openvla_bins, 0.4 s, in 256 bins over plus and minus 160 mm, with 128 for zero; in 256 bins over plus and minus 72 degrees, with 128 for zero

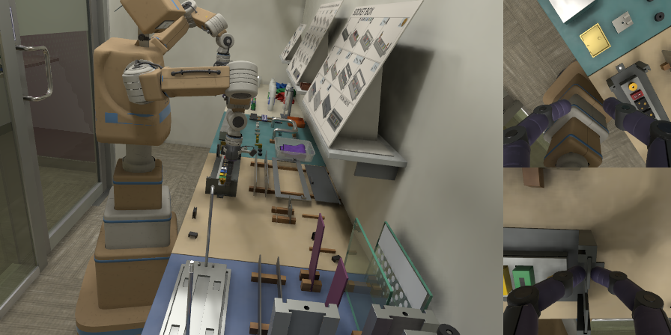R -86 51 1267, -15 92 35, -1 36 -93, 4, tips 0 -10 145, 0 11 146. L -147 -341 1583, -13 91 40, 85 31 -43, 32, tips 0 24 146, 0 -24 147. Base. Camera 627, 12 -91 -40

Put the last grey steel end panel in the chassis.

128 125 127 128 128 128 29 128 126 128 128 129 128 128 128 128 128 128 128 65 128 128 128 128 128 128 128 128 128
